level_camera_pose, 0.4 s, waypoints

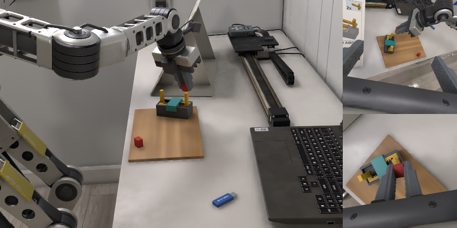R 12 475 1151, 22 92 33, 83 0 -56, 14. L -169 232 1326, 63 59 -51, -47 -24 -85, 110. Base. Camera 1324, -2 44 90, 100 5 0
R503619538522592533583500444014 L458558582563559449453476415110 B500500500

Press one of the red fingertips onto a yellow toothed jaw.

R503621542514592537594500465000
